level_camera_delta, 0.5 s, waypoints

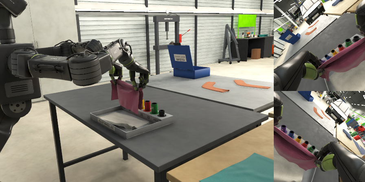R -3 247 1091, 1 100 1, 81 -1 59, 0, tips 19 38 125, 21 54 124, 4 52 123, -10 40 66, -21 39 59. L -122 247 1255, 2 100 1, -81 2 -58, 0, tips 19 -39 125, 21 -54 125, 4 -51 122, -10 -40 66, -21 -39 60. Base. Camera 439, -1 23 97, 100 5 0

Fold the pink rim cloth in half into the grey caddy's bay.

R525569519500500500499t500504499i500495498m500499499r500500500l500500500 L526570519500500500500t499496499i500505498m500501499r500500499l500500500 B500500500
